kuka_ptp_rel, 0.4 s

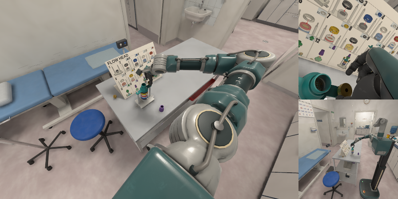R joints 98 100 -112 124 48 -58 63, 416 -420 1031, 0 1 -100, 91 -42 0, 28, tips 15 15 125, 15 73 125, 7 44 66, -10 42 58, -22 41 53. Torso joints 802. Base. Head -49 55. Camera 96 -60 1512, 37 -43 -82, -76 -65 0

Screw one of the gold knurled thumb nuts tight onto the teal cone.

PTP_REL {A1 -0.28, A2 -3.00, A3 0.47, A4 -3.80, A5 1.39, A6 1.02, A7 -0.56}
GRIP(21.0)
SET_thumb({thumb_x -0.3, thumb_y 1.8, thumb_z 0.3})
SET_middle({middle_x -1.0, middle_y -0.3, middle_z 3.7})
SET_ring({ring_x 0.2, ring_y -1.1, ring_z 4.5})
SET_little({little_x 0.4, little_y -1.3, little_z 3.6})
SET_base({forward 0.0, left 0.1, turn_left 0.07})
